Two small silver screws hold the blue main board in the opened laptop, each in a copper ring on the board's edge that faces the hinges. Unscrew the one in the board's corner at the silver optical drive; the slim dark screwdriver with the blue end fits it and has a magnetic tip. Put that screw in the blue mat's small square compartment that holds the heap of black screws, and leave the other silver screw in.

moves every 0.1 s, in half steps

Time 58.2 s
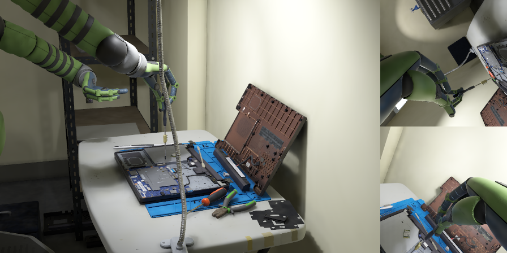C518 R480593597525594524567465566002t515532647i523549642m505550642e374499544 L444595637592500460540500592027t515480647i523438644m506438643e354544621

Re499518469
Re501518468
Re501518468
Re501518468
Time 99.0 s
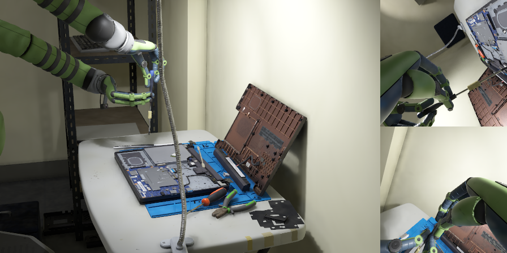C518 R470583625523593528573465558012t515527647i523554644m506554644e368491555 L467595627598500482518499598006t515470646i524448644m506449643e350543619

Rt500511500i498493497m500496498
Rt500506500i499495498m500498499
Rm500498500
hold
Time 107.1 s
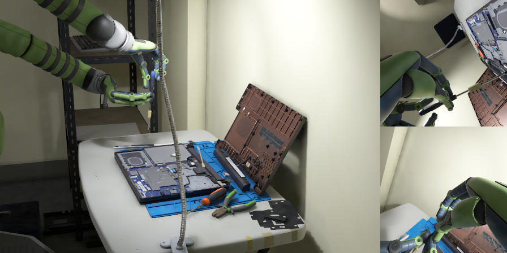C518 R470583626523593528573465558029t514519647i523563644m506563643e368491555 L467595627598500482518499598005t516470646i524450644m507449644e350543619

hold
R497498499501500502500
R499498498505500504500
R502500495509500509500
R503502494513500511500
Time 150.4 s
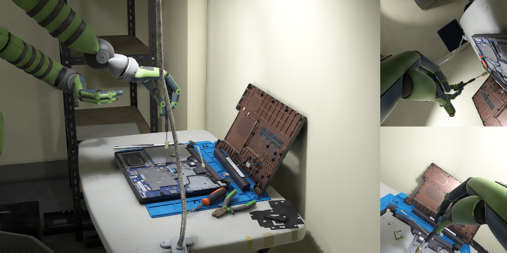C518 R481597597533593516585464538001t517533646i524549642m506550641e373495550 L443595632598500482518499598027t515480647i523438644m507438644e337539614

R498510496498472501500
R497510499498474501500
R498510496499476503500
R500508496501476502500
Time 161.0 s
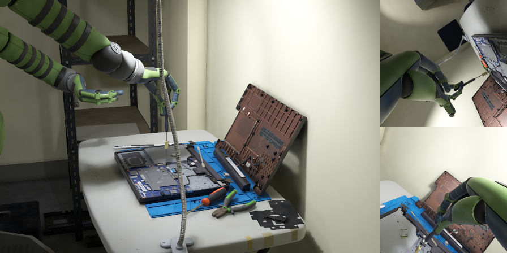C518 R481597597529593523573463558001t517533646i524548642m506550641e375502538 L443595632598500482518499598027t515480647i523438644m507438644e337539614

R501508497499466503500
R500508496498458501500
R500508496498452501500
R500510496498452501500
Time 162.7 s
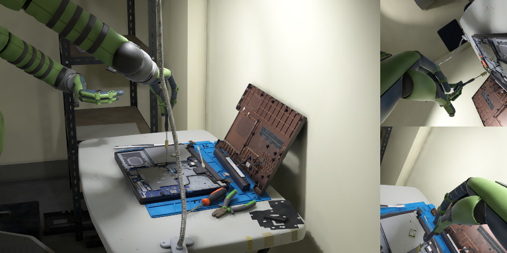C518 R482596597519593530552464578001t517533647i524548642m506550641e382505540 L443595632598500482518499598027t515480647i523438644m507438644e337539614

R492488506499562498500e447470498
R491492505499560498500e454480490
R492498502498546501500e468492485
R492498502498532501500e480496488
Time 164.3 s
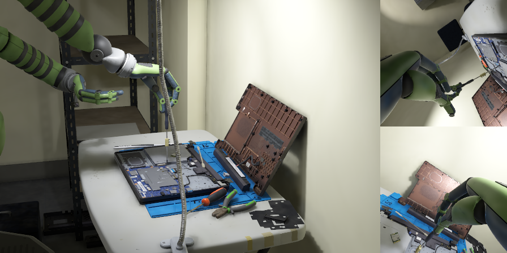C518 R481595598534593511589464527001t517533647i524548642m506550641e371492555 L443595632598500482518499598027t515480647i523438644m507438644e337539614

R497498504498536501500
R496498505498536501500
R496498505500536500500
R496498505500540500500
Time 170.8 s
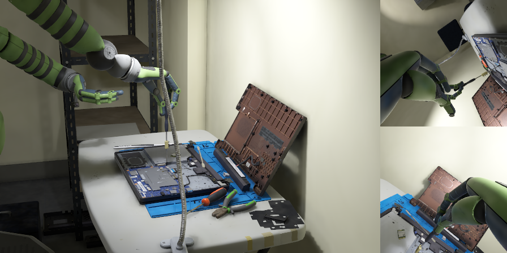C518 R481597597531593519580464548001t517533646i524548642m506550641e374498545 L443595632598500482518499598027t515480647i523438644m507438644e337539614

R499508494500476500500
R500508496500474500500
R502508495498474501500
R500508496499470503500
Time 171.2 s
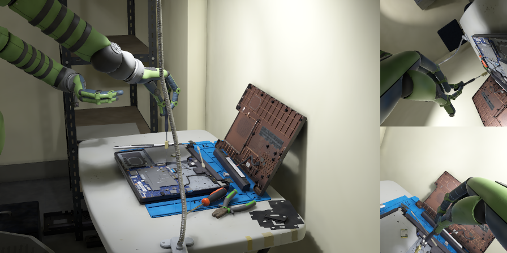C518 R481597597529593523572463558001t517533646i524548642m506550641e375502539 L443595632598500482518499598027t515480647i523438644m507438644e337539614

R500508496499464503500
R500508496499456503500
R500508496498452501500
R500508496498454501500
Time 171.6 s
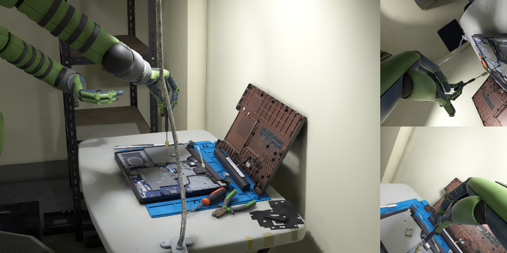C518 R481597597523593528558464573001t517533646i524548642m506550641e379503540 L443595632598500482518499598027t515480647i523438644m507438644e337539614

R498508496498466501500
hold
hold
hold
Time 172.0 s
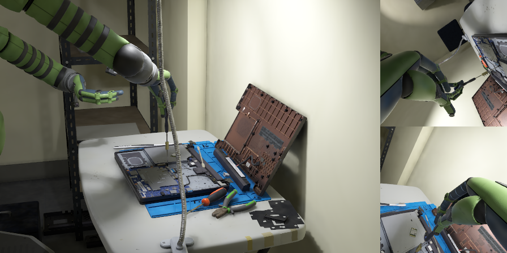C518 R481598596519593531548464580001t517533647i524548642m506550641e383506540 L443595632598500482518499598027t515480647i523438644m507438644e337539614

hold
R498500501
R498496501
R498490501
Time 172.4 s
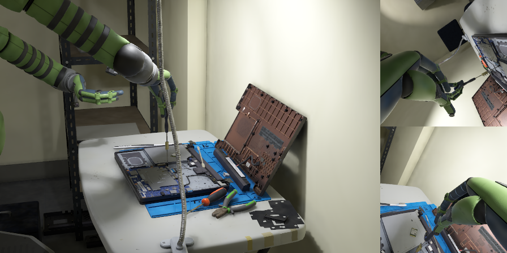C518 R481597596518593531547464581001t517533647i524548642m506550641e383506540 L443595632598500482518499598027t515480647i523438644m507438644e337539614

R498484501500504500500
R497482504500522500500
R495484507502544499500
R493490508502562499500e449472497
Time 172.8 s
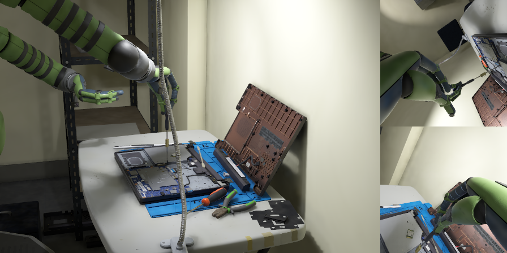C518 R482595597521593529554464576001t517533647i524548642m506550641e380503541 L443595632598500482518499598027t515480647i523438644m507438644e337539614

R491494505500560500500e455480492
R489498501498546501500
R492498502498532501500
R495498503498526501500e488496495
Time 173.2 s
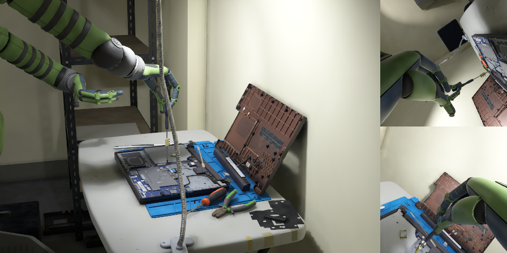C518 R481595597529593522575464556001t517533647i524548642m506550641e374500540 L443595632598500482518499598027t515480647i523438644m507438644e337539614

R494500505498522501500
R494500505500522500500
R494500505500522500500
R496498505500522500500
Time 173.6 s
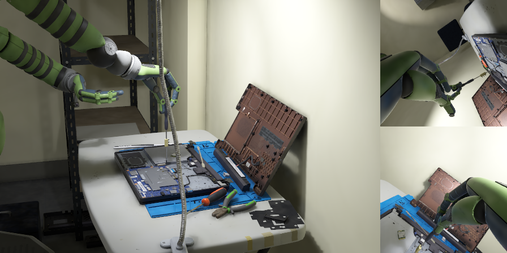C518 R481595597531593518581464547001t517533647i524548642m506550641e373498543 L443595632598500482518499598027t515480647i523438644m507438644e337539614

R496496502500524500500
R496496502500524500500
R498496501499524498500
R498496501499526498500e494482541
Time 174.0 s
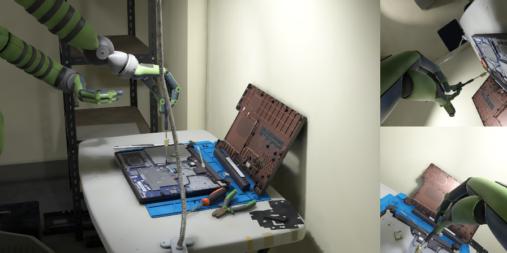C518 R481595597533593514586464536001t517533647i524548642m506550641e372494551 L443595632598500482518499598027t515480647i523438644m507438644e337539614

R497496504499530498500
R497496504500534500500
R496498505498536501500
R497498504498536501500
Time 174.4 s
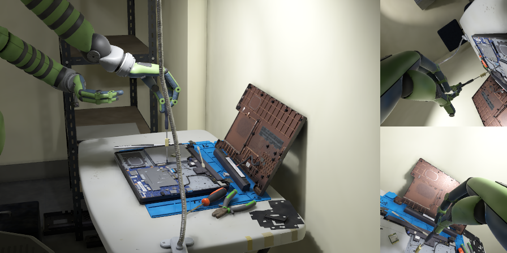C518 R481595598535593508591464520001t517533647i524548642m506550641e371491558 L443595632598500482518499598027t515480647i523438644m507438644e337539614

R497498504498536501500
R497498504498536501500e504494534
R496496505500546500500
R497498506500558500500
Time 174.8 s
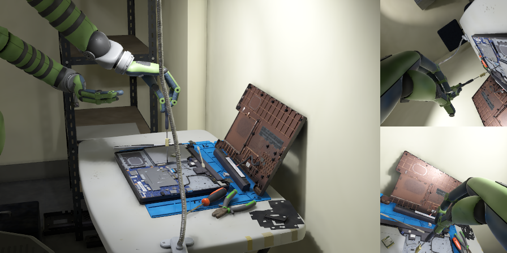C518 R481595598536593501593464500001t517533647i524548642m506550641e371490565 L443595632598500482518499598027t515480647i523438644m507438644e337539614

R497498508500566500500
R498500510498578501500
R501498511498592501500
R502498512498606501500
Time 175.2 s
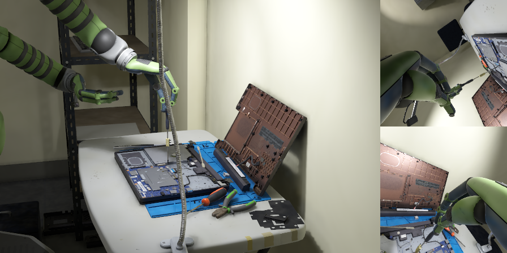C518 R482595598533593486585464460001t517533647i524548642m506550641e376490576 L443595632598500482518499598027t515480647i523438644m507438644e337539614

R503498514498616501500
R503498514498622501500
R505500513498624501500
R506500511498624501500
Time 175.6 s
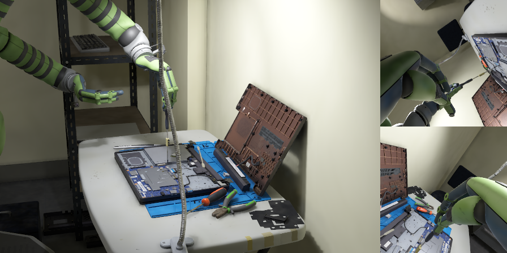C518 R482594598519594470549465421001t517533647i524548642m506550641e389497595 L443595632598500482518499598027t515480647i523438644m507438644e337539614

R509500509498622501500
R508500507498606501500
R505500506500570500500
R502500504500536500500
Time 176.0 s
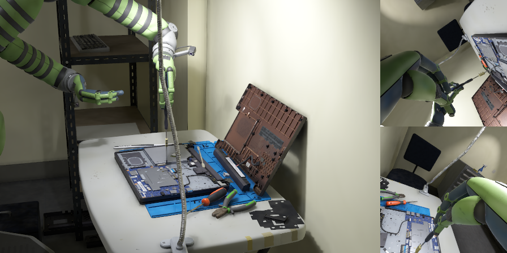C518 R482595599498593465495465407001t517533647i524548642m506550641e403512608 L443595632598500482518499598027t515480647i523438644m507438644e337539614

hold
hold
R498498501
hold
R498500501
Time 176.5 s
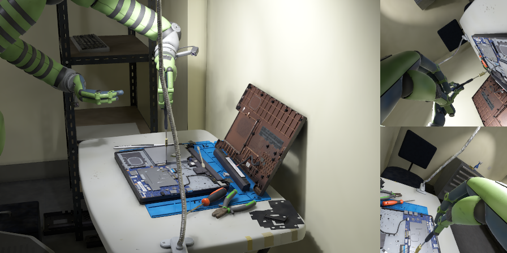C518 R482595599497593465492465407001t517533647i524548642m506550641e404514608 L443595632598500482518499598027t515480647i523438644m507438644e337539614

R498502501500500500500
R498506501
R498506501
R498506501
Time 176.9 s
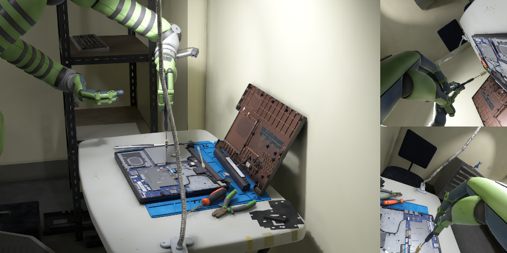C518 R482596599497594465492465407001t517533647i524548642m506550641e405514608 L443595632598500482518499598027t515480647i523438644m507438644e337539614

R498506501
R498506501
R496506502
R496504502
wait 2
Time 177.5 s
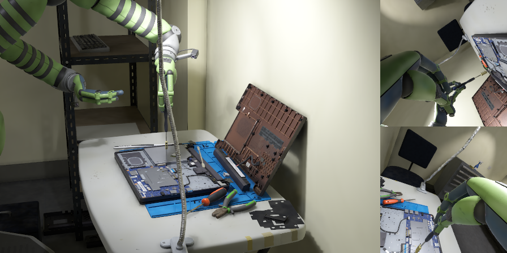C518 R482597599497593465492464407001t517533647i524548642m506550641e405515609 L443595632598500482518499598027t515480647i523438644m507438644e337539614

R498506501
R498510501500498500500
R496510502500484500500
R494510501500468500500
R491510500501456502500
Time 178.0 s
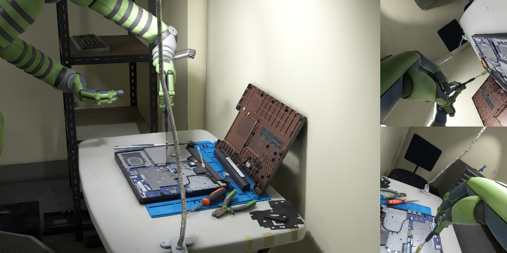C518 R482597599499593464498464407001t517533647i524548642m506550641e404513608 L443595632598500482518499598027t515480647i523438644m507438644e337539614

R491508500501450502500
R491508500501448502500
R489510501500448500500e457456473
R488510499500448500500e457458470
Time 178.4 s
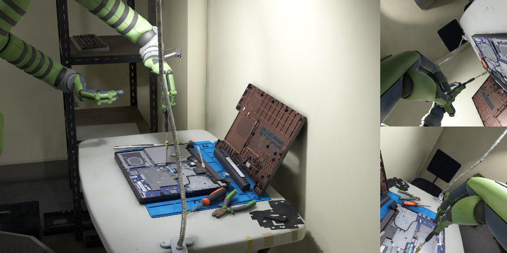C518 R482597599510593466526464410001t517533647i524548642m506550641e397505603 L443595632598500482518499598027t515480647i523438644m507438644e337539614

R490508498500448500500e458460468
R490508498501448502500
R492508497501448502500
R491510496501448502500
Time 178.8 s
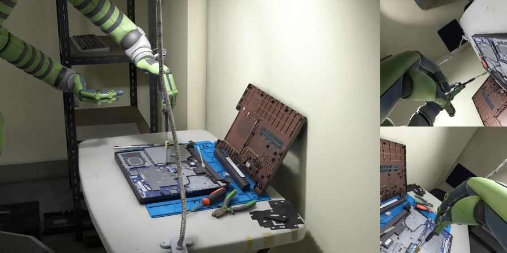C518 R482597599519593470550464421001t517533647i524548642m506550641e390499598 L443595632598500482518499598027t515480647i523438644m507438644e337539614

R491510496500448500500
R491510496500448500500
R491510496500448500500
R491508496501446502500
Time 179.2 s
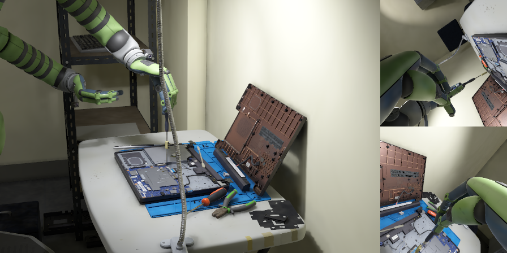C518 R482597599526593475568464436001t517533647i524548642m506550641e385494590 L443595632598500482518499598027t515480647i523438644m507438644e337539614

R490508494501446502500
R490508494501448502500
R493510495501448502500
R493510495500448500500
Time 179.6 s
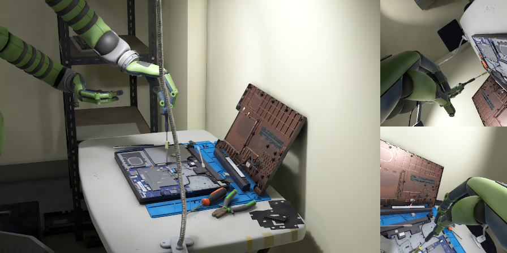C518 R481597598532593484585464461001t517533647i524548642m506550641e379491581 L443595632598500482518499598027t515480647i523438644m507438644e337539614

R495508494500448500500
R495508494500448500500
R495508494501448502500
R495508494501446502500
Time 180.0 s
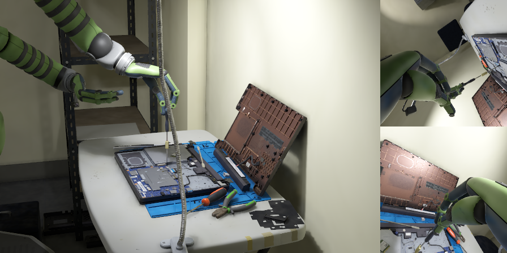C518 R481597598536593494592464486001t517533647i524548642m506550641e375490572 L443595632598500482518499598027t515480647i523438644m507438644e337539614

R495508494501446502500
R495508494501446502500
R495510494501448502500
R495510494501452502500
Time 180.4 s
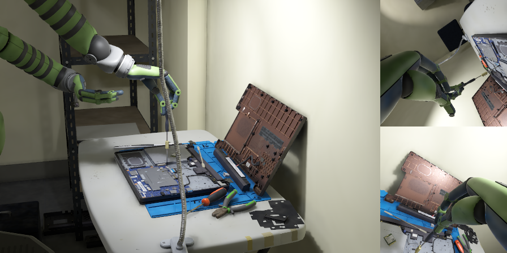C518 R481597598536593505592464513001t517533647i524548642m506550641e373491564 L443595632598500482518499598027t515480647i523438644m507438644e337539614

R495510494498456501500
R495510496498460501500
R496510497498462501500
R496510497501466502500
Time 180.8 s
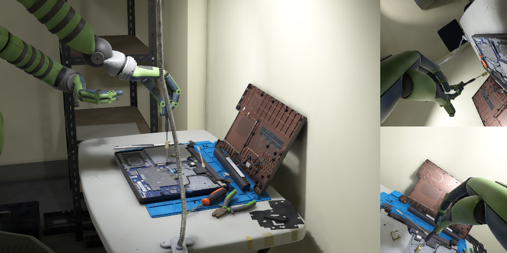C518 R481597597534593512587464533001t517533647i524548642m506550641e373493556 L443595632598500482518499598027t515480647i523438644m507438644e337539614

R495510496501468502500e512526444
R495510496501470502500e512528446
R498510496501472502500
R498510496499474503500
